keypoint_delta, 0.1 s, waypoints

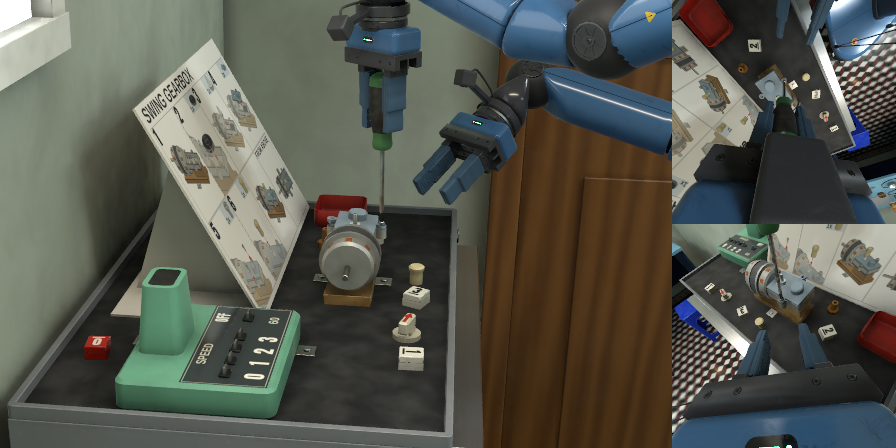R 148 496 1479, -64 54 -54, -65 0 76, 42. L 67 384 1418, 3 100 -3, 65 -4 -76, 30. Base. Camera 596, 1 35 94, 100 -2 0

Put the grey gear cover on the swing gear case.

R498500501501499500501500500 L498506500491501535517499465 B500500500
